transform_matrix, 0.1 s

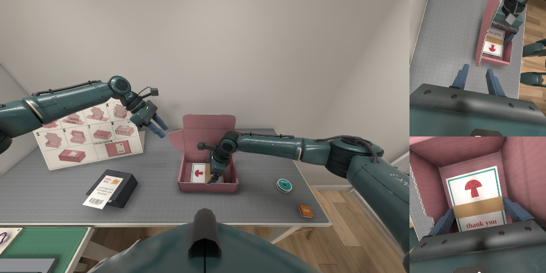R 456 -17 880, 2 34 -94, 100 -2 1, 107. L 540 170 1052, -5 -55 -83, -100 3 4, 40. Base. Head 0 42. Camera 113 0 1407, 74 0 -67, 0 -100 0
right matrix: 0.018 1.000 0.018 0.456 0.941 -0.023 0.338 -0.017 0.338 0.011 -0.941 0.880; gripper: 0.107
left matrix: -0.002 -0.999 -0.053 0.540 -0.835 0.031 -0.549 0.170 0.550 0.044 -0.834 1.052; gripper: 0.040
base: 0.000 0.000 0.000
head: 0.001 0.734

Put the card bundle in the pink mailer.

right matrix: 0.026 0.999 0.022 0.456 0.941 -0.032 0.338 -0.017 0.339 0.012 -0.941 0.873; gripper: 0.110
head: 0.001 0.733
